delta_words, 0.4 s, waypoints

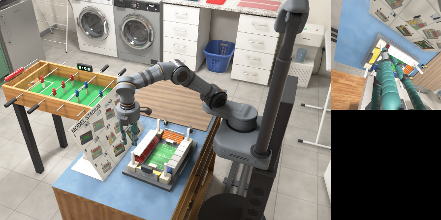R -152 984 1084, 1 100 1, -76 0 65, 40. Base. Camera 1173, 0 60 80, 100 -1 0

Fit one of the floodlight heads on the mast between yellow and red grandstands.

R left 8 down 9 near 21 tipaway 0 close 10 B500500500
